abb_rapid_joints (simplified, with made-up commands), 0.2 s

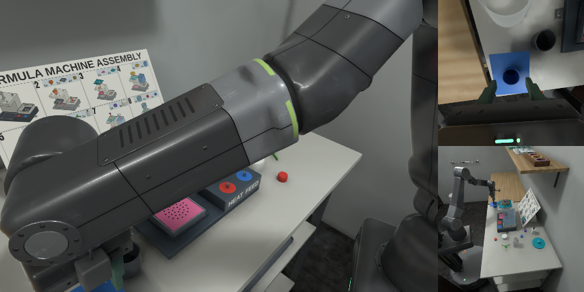R joints -46 47 68 0 64 64, 515 378 108, 0 0 -100, -31 -95 0, 63. Torso joints 425. Base. Camera 286 524 516, 34 -77 -54, -88 -46 9
MoveAbsJ [-46.0,47.4,68.1,0.1,64.4,64.0], v10, fine, tool0;
g_MoveTo 62.6;
Set_torso [424.7];
Set_base [0.0,0.0,0.0];

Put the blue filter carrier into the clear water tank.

MoveAbsJ [-46.0,48.9,68.9,0.1,62.2,63.9], v30, fine, tool0;
Set_base [0.0,0.1,0.0];
